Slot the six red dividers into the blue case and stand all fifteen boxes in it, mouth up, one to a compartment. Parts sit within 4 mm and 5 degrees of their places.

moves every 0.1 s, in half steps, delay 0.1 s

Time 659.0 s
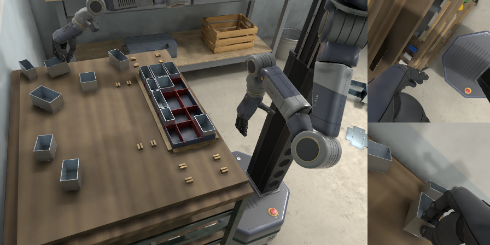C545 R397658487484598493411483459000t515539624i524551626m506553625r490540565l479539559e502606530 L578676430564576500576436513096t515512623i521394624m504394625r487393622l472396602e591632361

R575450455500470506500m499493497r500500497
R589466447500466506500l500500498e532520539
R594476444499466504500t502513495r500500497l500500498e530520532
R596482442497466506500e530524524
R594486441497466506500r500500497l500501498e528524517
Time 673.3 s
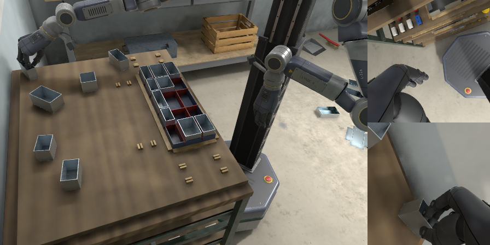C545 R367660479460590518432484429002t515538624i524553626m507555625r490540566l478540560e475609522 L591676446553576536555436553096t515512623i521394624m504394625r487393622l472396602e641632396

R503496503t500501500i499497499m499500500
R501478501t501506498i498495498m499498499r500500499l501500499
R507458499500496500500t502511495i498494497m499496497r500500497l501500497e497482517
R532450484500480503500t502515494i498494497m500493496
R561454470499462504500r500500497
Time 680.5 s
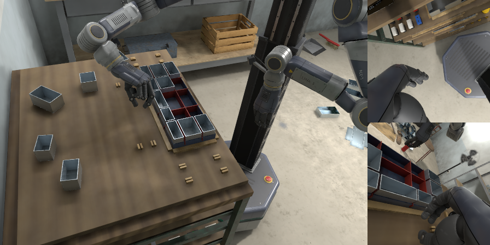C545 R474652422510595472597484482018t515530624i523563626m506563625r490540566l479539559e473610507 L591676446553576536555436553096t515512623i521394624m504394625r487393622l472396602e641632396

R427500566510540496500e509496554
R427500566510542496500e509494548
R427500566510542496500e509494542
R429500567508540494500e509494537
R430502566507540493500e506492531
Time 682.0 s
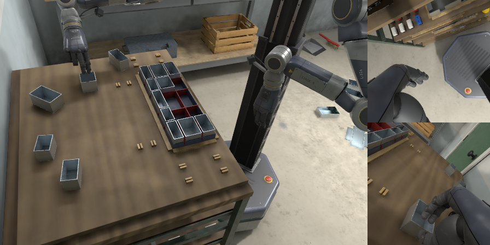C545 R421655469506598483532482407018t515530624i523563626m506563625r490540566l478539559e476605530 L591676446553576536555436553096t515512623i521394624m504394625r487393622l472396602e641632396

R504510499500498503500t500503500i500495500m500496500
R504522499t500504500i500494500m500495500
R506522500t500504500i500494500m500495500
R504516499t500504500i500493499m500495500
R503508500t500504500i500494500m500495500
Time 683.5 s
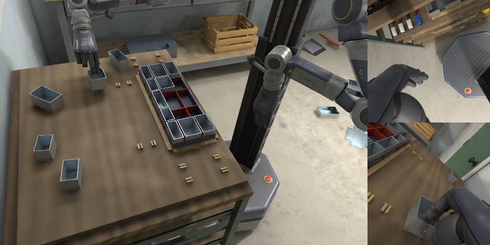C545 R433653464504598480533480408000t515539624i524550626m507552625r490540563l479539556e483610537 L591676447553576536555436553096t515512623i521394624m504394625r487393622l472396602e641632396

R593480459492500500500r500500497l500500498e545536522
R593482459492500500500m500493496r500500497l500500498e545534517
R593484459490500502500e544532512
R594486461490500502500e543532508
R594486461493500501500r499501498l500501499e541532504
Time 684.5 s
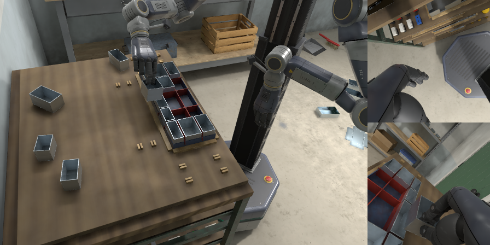C545 R484645440501594466533468411000t515539624i525550626m507552625r490541557l478541552e508628543 L591676446553576536555436553096t515512623i521394624m504394625r487393622l472396602e641632396

R590498462493500501500r500502499e509496511
R579502468493500501500e492484517
R562506477494500500500e485484513
R535504487e489490506
R511500497
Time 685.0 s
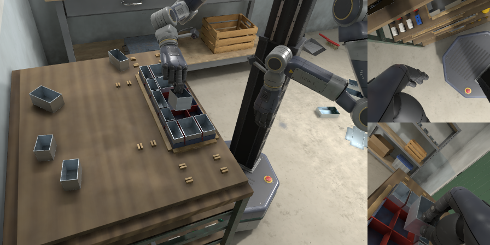C545 R506646430500592460533463413000t515539624i525550626m507552625r490543556l478542551e510628545 L591676446553576536555436553096t515512623i521394624m504394625r487393622l472396602e641632396

hold
R500500503499500501500t503515495
hold
hold
hold
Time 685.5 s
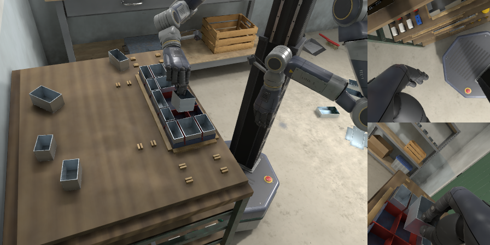C545 R507646430500591460533462414000t515539624i525550626m507552625r490543556l478542551e509628545 L591676446553576536555436553096t515512623i521394624m504394625r487393622l472396602e641632396

hold
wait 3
R501502501501506499500e492490506
R500508500504514499500e485482510
R503518500e479476513
R503524500e477474512
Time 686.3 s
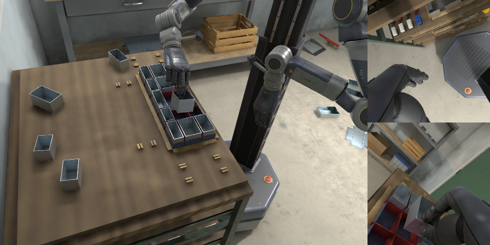C545 R507647430499592461528463411000t515539624i525550626m507552625r490543556l478542551e508626547 L591676446553576536555436553096t515512623i521394624m504394625r487393622l472396602e641632396

R499522499e479480507
R499516496e482486502
R500512497e483488500
R501512501e486488503
R506508508e489484509
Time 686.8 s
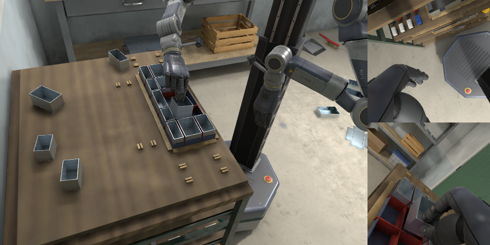C545 R506652429498592461527463411000t515539624i525550626m507552625r490543556l478542551e502620548 L591676446553576536555436553096t515512623i521394624m504394625r487393622l472396602e641632396

R507502510e490480510
R503504506506500497500t504515494m499494497e480482497
R500512497513500493500e466490478
R496520487524498487500
R493524482530498484500
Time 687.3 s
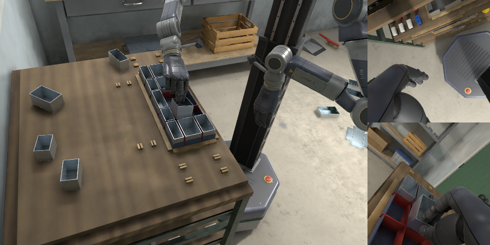C545 R507655430501594466526467409000t516539624i525550626m506552625r490543556l478542551e497616547 L591676447553576536555436553096t515512623i521394624m504394625r487393622l472396602e641632396

R497520486523500491500
R501516493513500501500
hold
R503500500
Ri496491496
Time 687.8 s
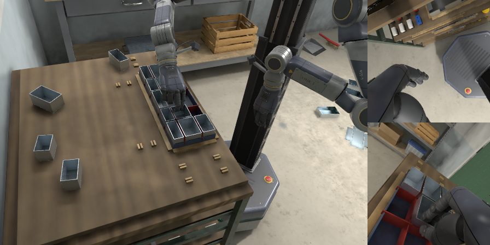C545 R506660427507598483526481405000t516539624i525550626m506552625r490543556l478542551e488617537 L591676446553576536555436553096t515512623i521394624m504394625r487393622l472396602e641632396

hold
hold
R501500501t503511496i498493498m500495498
R503502503t501504499i500498499m500498499
Rt500499500i501500500m500501500
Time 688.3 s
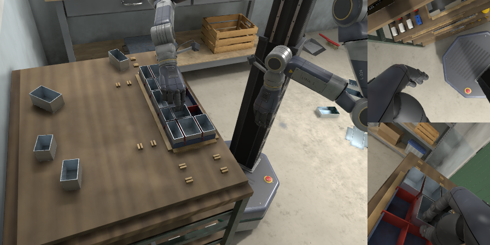C545 R506660427507598482526481405000t516539624i523551626m506552625r490543556l478542551e488617537 L591676446553576536555436553096t515512623i521394624m504394625r487393622l472396602e641632396

R501500501t500498500i500502500m500502500
Rt500496500i500503500m500503500
R503496500t500496500i500505500m500504500
R503478500t500490500i500514501m500509500r500498504l500498504
R496460501500502500500t500493500i500510500r500499503l500499503
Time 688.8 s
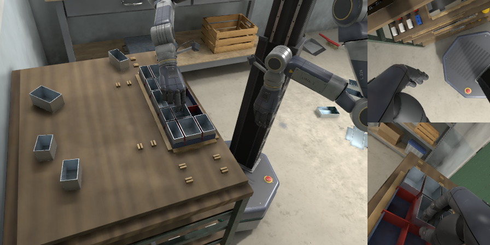C545 R506660427507598482526481405003t515536624i524553626m506555625r490543556l478542551e488617537 L591676446553576536555436553096t515512623i521394624m504394625r487393622l472396602e641632396

R465464507500508500500t500497500r500498507l501498506
R431474511500516500500r500499504
R408484514500520500500r500500504l500500503
R401490515501520501500r500500502l500500502
R400494514501520501500r500500502l500500502
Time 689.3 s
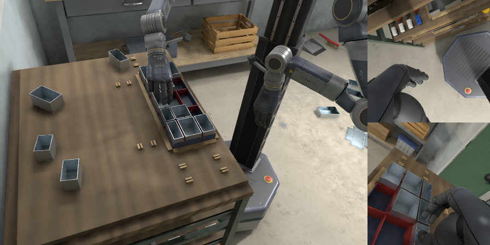C545 R492653429505598482516481403018t515530624i524564626m506563625r490541563l479539557e487613540 L591676446553576536555436553096t515512623i521394624m504394625r487393622l472396602e641632396

R401496512500520500500i500499500e494486506
R403496514499520501500r500500502
R401496515500520503500r500499501
R401498515501520501500r500499501
R401500512501520501500e484488487
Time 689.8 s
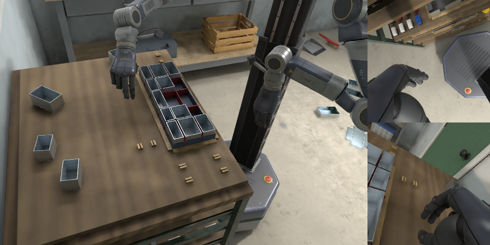C545 R464651433501598482497482402018t515530624i524563626m506563625r490541565l478539559e486610541 L591676446553576536555436553096t515512623i521394624m504394625r487393622l472396602e641632396

R401500512500520503500e481488485
R400500514500520503500e481490482
R403502514501520501500e480492478
R403502514501522501500e479490473
R403502514500522503500e478490471
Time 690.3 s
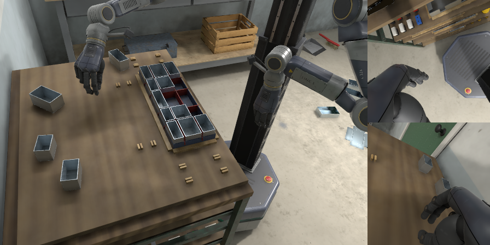C545 R435652436497598483478483404018t515530624i524563626m506563625r490540566l478539559e481607536 L591676446553576536555436553096t515512623i521394624m504394625r487393622l472396602e641632396

R403502514500520503500e477490466
R401504512500520500500e476488459
R404506512500520500500e475488454
R418508512500518503500e481494456
R438510509500514503500e484494462
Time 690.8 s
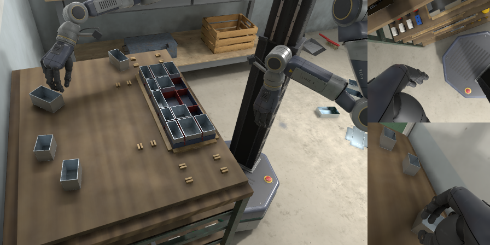C545 R407654440494599484460483410018t515530624i524563626m506563625r490540566l478539559e474604526 L591676447553576536555436553096t515512623i521394624m504394625r487393622l472396602e641632396

R468504505
R492498503
hold
R504498501501502501500
hold
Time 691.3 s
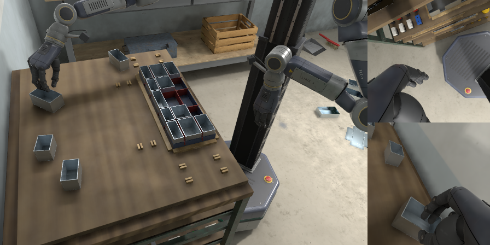C545 R398655441492598484455483413018t515530624i524563626m506563625r490540566l478539559e472603521 L591676446553576536555436553096t515512623i521394624m504394625r487393622l472396602e641632396

hold
hold
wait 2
R504496499
hold
R503496500
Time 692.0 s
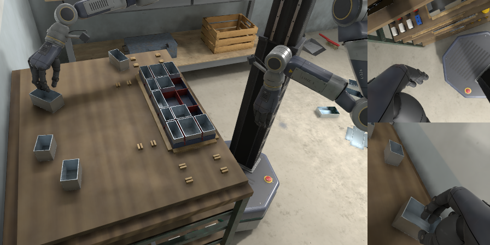C545 R398655441492599485454483413018t515530624i524563626m506563625r490540566l478539559e472603521 L591676446553576536555436553096t515512623i521394624m504394625r487393622l472396602e641632396

hold
hold
R503512503499498501500t500504500i500494500m500495500
R504524504
R504522501499498499500t500504500i500493500m500495500
R504516501t500504500i500493499m500494499
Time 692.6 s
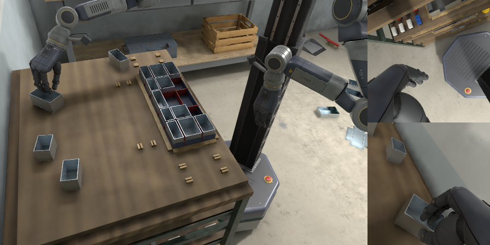C545 R398658442492598484455482412010t515534624i524558626m506559626r490540566l478539559e473605521 L591676446553576536555436553096t515512623i521394624m504394625r487393622l472396602e641632396

R504510501t500504500i500493499m500495500
R501502501t500504500m500495500
Rt499504500m500495500
Rt500501500i499499500m500499500
R503486500t500506497i498497498m500498498r500500499l501500499
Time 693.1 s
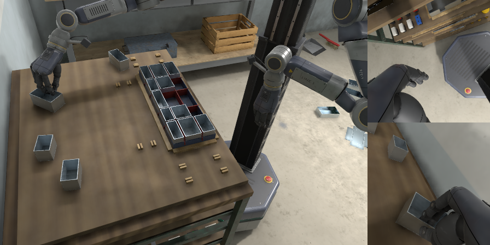C545 R398661442492598484455482412000t515537625i524552625m507552626r490540566l478539559e473606519 L591676446553576536555436553096t515512623i521394624m504394625r487393622l472396602e641632396

R508474500t501512496i498494498m499496497r500500497l501500497
R535460501499504501500t502514495m499495497
R568452499496508504500i499493498m499494497r500500497e519488569
R591452499496510504500i498492497r500500497l500500498
R602458499496510504500m500493497l501500498
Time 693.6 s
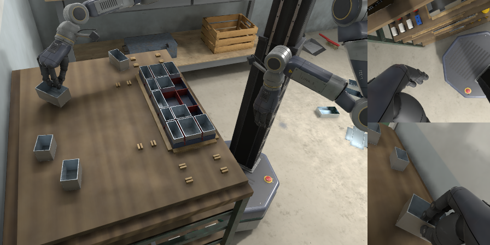C545 R407652442490598483452480414000t515539624i524551626m506552625r490540562l479539556e475604528 L591676446553576536555436553096t515512623i521394624m504394625r487393622l472396602e641632396

R607466496496510504500r500500497l501501498
R607470493496510504500r500500497l500501498
R606474495497510503500
R607478496496510501500m499494497r500501497l500500498
R609482497496508504500
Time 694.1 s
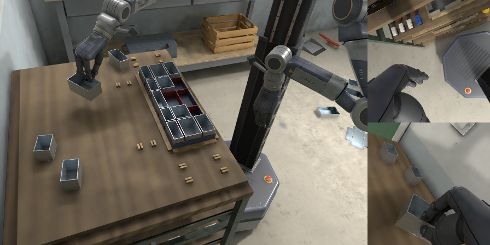C545 R436644441484597481445475420000t515539624i524551625m507552625r490540559l479540553e485606544 L591676446553576536555436553096t515512623i521394624m504394625r487393622l472396602e641632396

R606488498496508504500l500501498e545550508
R592496498497508503500e540546500
R571502496497508503500r499501499e535542495
R541502498e521524496
Re506506497
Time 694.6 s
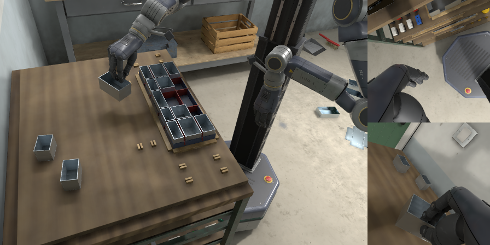C545 R460642440479595479440470426000t515539624i524551625m506552625r490541556l478541551e498619546 L591676446553576536555436553096t515512623i521394624m504394625r487393622l472396602e641632396

Rr500502499
hold
hold
hold
B501502496
B504509484
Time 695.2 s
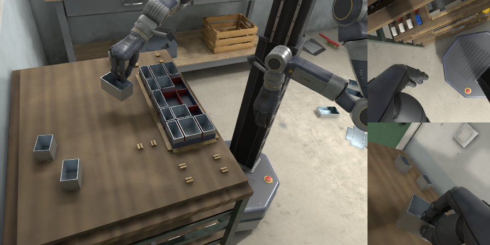C545 R460643440479596479440471426000t515539624i524551625m506552625r490543555l478541551e499620545 L591676446553576536555436553096t515512623i521394624m504394625r487393622l472396602e641632396

B509519468
B513528453
B516533442
B518537436
B519538434
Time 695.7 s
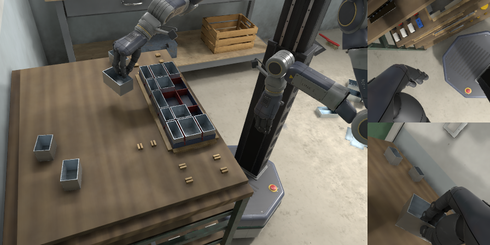C545 R461642448476596482430471435000t515539624i524551625m506552625r490543555l478541551e513620547 L592676436558577528562436545096t515512623i521394624m504394625r487393622l472396602e635632379

B518535437
B516530446
B512524458
B507515473
B503506489
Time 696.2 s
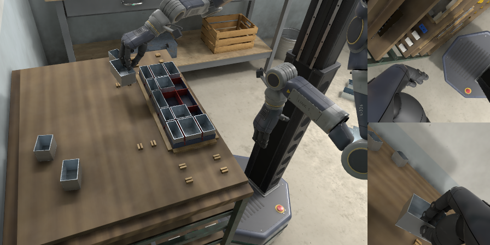C545 R463643458473596488418471452000t515539624i524551625m506552625r490543555l478541551e537620545 L589676419563576515571436530096t515512623i521394624m504394625r487393622l472396602e618632355

R501498507500500500500
hold
hold
hold
hold
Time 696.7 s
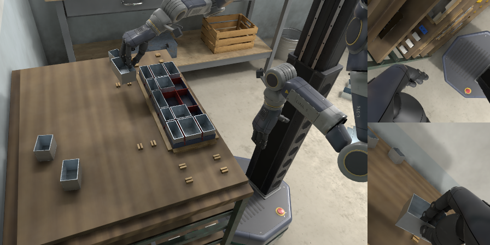C545 R464643461473596489417471453000t515539624i524551625m506552625r490543555l478541551e539620544 L588676419563576514571436529096t515512623i521394624m504394625r487393622l472396602e616632353

hold
hold
hold
R534500488500504503500
R568500474499506504500e532534478
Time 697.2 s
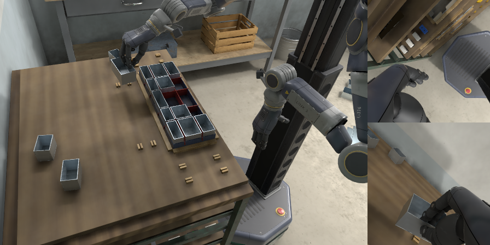C545 R464642460473596489417471453000t515539624i524551625m506552625r490543555l478541551e538620544 L588676418563576514571436529096t515512623i521394624m504394625r487393622l472396602e616632353

R587496465500508506500e523522488
R596496462500510506500e496502496
R597500461499512507500e470496493
R596504462499512507500e447500479
R596506462500510506500e430510457
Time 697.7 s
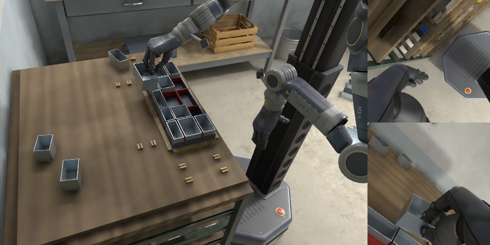C545 R486643451467594491415466461000t515539624i524551625m506552625r490543555l478541551e541624541 L588676418563576514571436529096t515512623i521394624m504394625r487393622l472396602e616632353

R594510464500510506500e429524433
R582512468500508506500e455538425
R565512477500506503500e488542435
R538508487501504501500e504528462
hold
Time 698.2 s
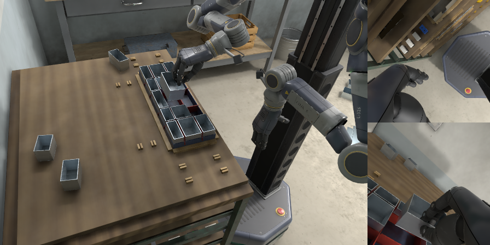C545 R508645442462592493413461469000t515539624i524551625m506552625r490543555l478541551e528631526 L588676418563576514571436529096t515512623i521394624m504394625r487393622l472396602e616632353

hold
hold
R501500501
hold
R503502500499502501500
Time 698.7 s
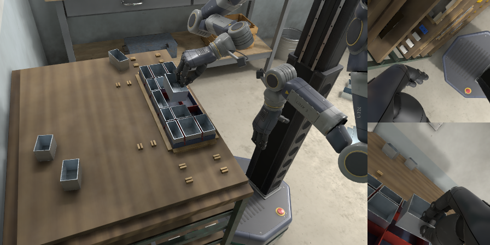C545 R510646441461592493413461469000t515539624i524551625m506552625r490543555l478541551e528632524 L588676418563576514571436529096t515512623i521394624m504394625r487393622l472396602e616632353

R503506500496502507500
R501512499496502507500
R501522499t501512496m499495498
R500524500499500501500e480486503
R499518504e476482504
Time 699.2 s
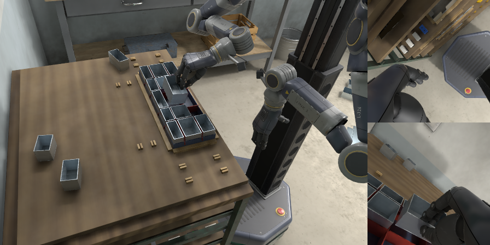C545 R510649441458590492414458471000t515539624i524551625m506552625r490543555l478541551e527631524 L588676418563576514571436529096t515512623i521394624m504394625r487393622l472396602e616632353

R497514506e480486503
R499514501e482490499
R504510499e483494492
R511504497e489500486
R511504497500500497500e494502492
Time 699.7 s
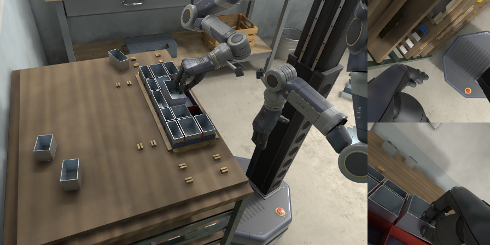C545 R509653441458590492414457471000t515539624i523551625m506552625r490543555l478541551e521628524 L588676418563576514571436529096t515512623i521394624m504394625r487393622l472396602e616632353

R501508499500500492500
R493514501497498483500
R486520506495498473500
R484522504495500473500
R490518502500500483500
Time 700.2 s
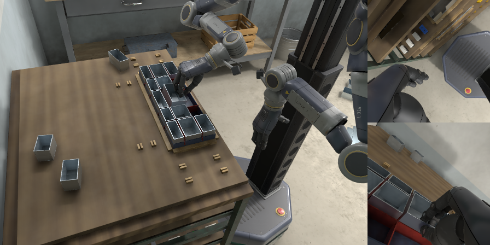C545 R509657441470595490410468471000t515539624i523551625m506552625r490543555l478541551e521625528 L588676418563576514571436529096t515512623i521394624m504394625r487393622l472396602e616632353

R496512499501500493500
R500504500500500497500
hold
hold
hold
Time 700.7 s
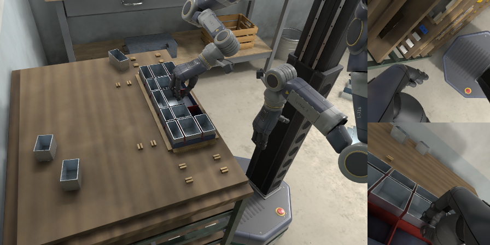C545 R507660441478597489407476471000t515539624i523551625m506552625r490543555l478541551e522624530 L588676418563576514571436529096t515512623i521394624m504394625r487393622l472396602e616632353

hold
R501502501
hold
R500502503
hold
hold
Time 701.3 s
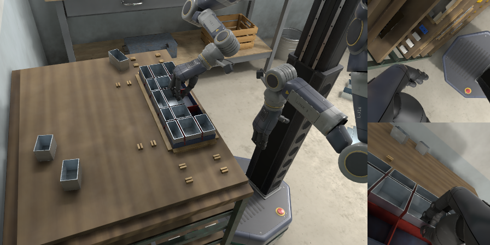C545 R507660441478597489407476471000t515539624i523551625m506552625r490543555l478541551e522624530 L588676418563576514571436529096t515512623i521394624m504394625r487393622l472396602e616632353

R501504501t501509497i499494498m500496498
Rt500503499i500498499m500499499
Rt500499500i500501500m500501500
Rt500497500i500502500m500502500
Rt500496500i500503500m500503500
R501498501t500494501i500504500m500504500
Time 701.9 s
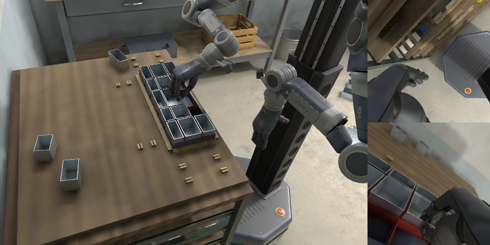C545 R507660441478597489407476471000t515539623i524553626m506554626r490543555l478541551e522624530 L588676418563576514571436529096t515512623i521394624m504394625r487393622l472396602e616632353

R501480501t500489501i499511500m500509500r500498504l500500503
R497460497t500490501i499509500r500499503l500499503
R479446485499502499500t500496500r500498507l501498506
R456442471497504497500t500501500i500502500r500499504l500499504
R435456458497504497500l500500503
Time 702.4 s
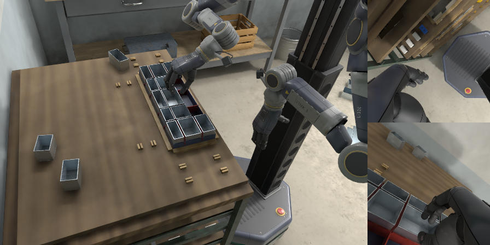C545 R503651439479597489407477472020t515528624i523563626m506563626r490541561l479540555e522626528 L588676418563576514571436529096t515512623i521394624m504394625r487393622l472396602e616632353

R419474448496504499500m501500500r500500502l500500502
R412486444496506499500r500500502e473512442
R412494444496506499500e458496445
R412496444493504499500r500500502l501500501e454486452
R412500444493504499500e453480454
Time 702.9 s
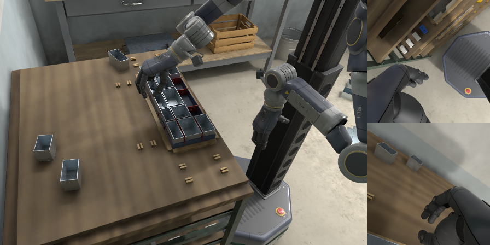C545 R481646424482597487405479477018t515531624i523563626m507563626r490541564l478540558e518632512 L588676418563576514571436529096t515512623i521394624m504394625r487393622l472396602e616632353

R410502443494506500500e453476454
R410504443494506500500r500499501e457472452
R410506446494506500500e460470452
R410508446494506500500l500499501e461468451
R412510444493504499500e466468447
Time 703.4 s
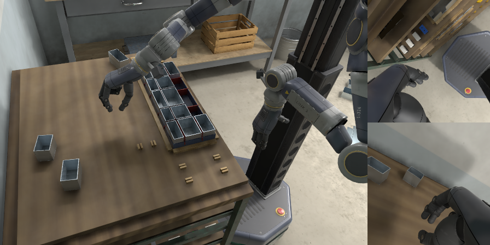C545 R456648409484597484403481482018t515531624i523563626m507563626r490540566l479540559e505625499 L588676418563576514571436529096t515512623i521394624m504394625r487393622l472396602e616632353

R410510443493504499500e468466441
R410512446494506500500e471462435
R410512446494506500500e477460430
R412512447494506500500e482458424
R415514450496506501500e489454417
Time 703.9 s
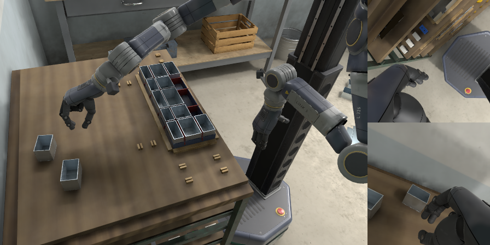C545 R432652393487597479402484487018t515531624i523563626m507563626r490540566l479539560e497615482 L588676418563576514571436529096t515512623i521394624m504394625r487393622l472396602e616632353

R426514455494504503500e496456415
R439510465496504501500
R462504482
hold
hold
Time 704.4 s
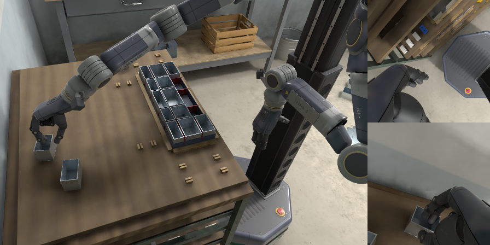C545 R416656383487596477402484490018t515531624i523563626m507563626r490540566l479539560e496604461 L588676418563576514571436529096t515512623i521394624m504394625r487393622l472396602e616632353

hold
R500498503499500501500
hold
R503504503t500505500i500494500m500494500
R504514504499500501500
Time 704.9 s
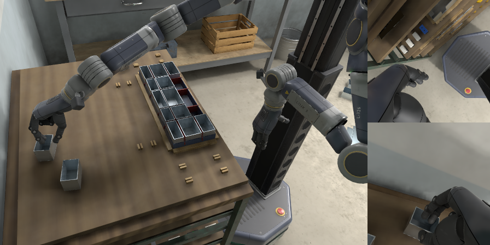C545 R416656383486596477402483491018t515531624i523563626m507563626r490540566l479539560e496604461 L588676418563576514571436529096t515512623i521394624m504394625r487393622l472396602e616632353

R503520503496500501500t500505500i500494500m500494500
R501518504t500505500i500494500m500494500
R503512503t500504500i500494500m500494500
R501506501t500505500i500494500m500494500
R503502500t500505500
